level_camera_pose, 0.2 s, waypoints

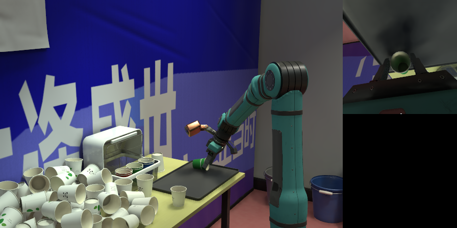R 167 702 1991, -38 90 20, -46 0 -89, 55. Camera 1462, 0 23 97, 100 0 0
R542675748462590520454500411055

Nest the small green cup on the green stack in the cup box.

R542668748470594517449499414054
